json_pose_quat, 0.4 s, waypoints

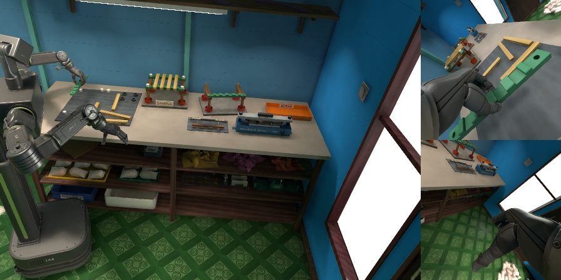R 451 -300 276, 0 0 -100, 100 0 0, 81, tips 13 -10 103, 18 89 104, 3 90 105, -11 90 102, -24 88 86. L 286 575 144, 0 0 -100, -91 42 0, 22, tips 13 -20 105, 18 -56 106, 3 -55 106, -11 -54 102, -23 -51 92. Base. Camera 430 -1523 1184, 30 75 -59, 94 -32 8
{"right": {"position": [0.451, -0.300, 0.276], "rotation": [0.000, -0.708, -0.707, 0.001], "gripper": 0.081, "thumb": [0.013, -0.010, 0.103], "index": [0.018, 0.089, 0.104], "middle": [0.003, 0.090, 0.105], "ring": [-0.011, 0.090, 0.102], "little": [-0.024, 0.088, 0.086]}, "left": {"position": [0.286, 0.575, 0.144], "rotation": [0.001, -0.537, 0.843, 0.001], "gripper": 0.022, "thumb": [0.013, -0.020, 0.105], "index": [0.018, -0.056, 0.106], "middle": [0.003, -0.055, 0.106], "ring": [-0.011, -0.054, 0.102], "little": [-0.023, -0.051, 0.092]}, "base": [0.000, 0.000, 0.000]}

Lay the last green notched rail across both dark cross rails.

{"right": {"rotation": [0.001, -0.708, -0.707, 0.001]}, "left": {"position": [0.286, 0.575, 0.195], "rotation": [0.000, -0.537, 0.844, -0.001], "gripper": 0.008, "thumb": [0.013, -0.031, 0.102], "index": [0.018, -0.050, 0.104], "middle": [0.003, -0.051, 0.104], "ring": [-0.010, -0.051, 0.101]}}
